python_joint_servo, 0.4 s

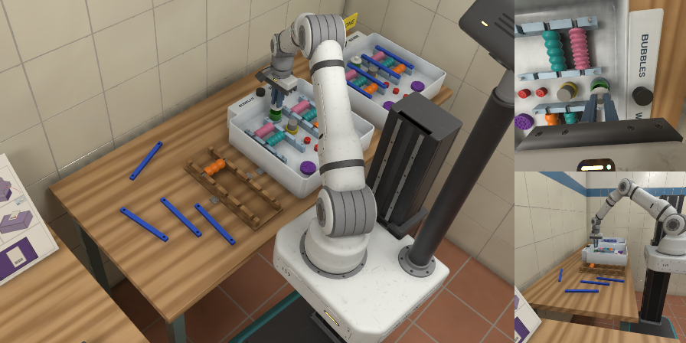R joints 120 52 82 0 46 56, -252 -546 108, 1 0 -100, 8 -100 0, 12. Torso joints 553. Base. Camera 711 370 1255, -47 -47 -75, -76 65 7
arm.servo_j([2.090, 0.901, 1.437, 0.006, 0.809, 0.970])
arm.gripper.move(0.012)
torso.move(0.553)
base.move(0.000, 0.000, 0.000)

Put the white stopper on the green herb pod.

arm.servo_j([2.090, 0.917, 1.439, 0.003, 0.790, 0.972])
arm.gripper.move(0.000)
